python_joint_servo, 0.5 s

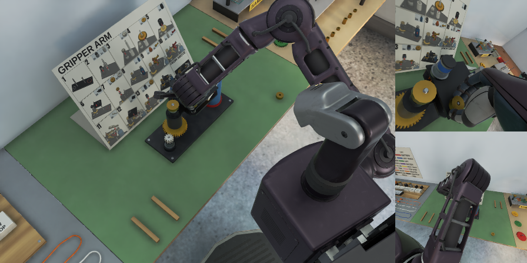R joints 124 -1 -129 104 90 -74 137, 475 17 175, 0 0 -100, 77 -64 0, 18, tips 12 23 104, 20 54 106, 5 54 105, -8 35 47, -18 35 43. Torso joints 605. Base. Camera -76 314 1022, 46 -26 -85, -49 -87 0
arm.servo_j([2.157, -0.026, -2.243, 1.818, 1.572, -1.286, 2.398])
arm.gripper.move(0.018)
arm.move_thumb(0.012, 0.023, 0.104)
arm.move_index(0.020, 0.054, 0.106)
arm.move_middle(0.005, 0.054, 0.105)
arm.move_ring(-0.008, 0.035, 0.047)
arm.move_little(-0.018, 0.035, 0.043)
torso.move(0.605)
base.move(0.000, 0.000, 0.000)

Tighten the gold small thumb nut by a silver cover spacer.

arm.servo_j([2.169, 0.031, -2.245, 1.902, 1.446, -1.205, 2.293])
arm.gripper.move(0.025)
arm.move_thumb(0.012, 0.019, 0.105)
arm.move_index(0.020, 0.057, 0.106)
arm.move_middle(0.005, 0.058, 0.105)
arm.move_little(-0.018, 0.035, 0.042)
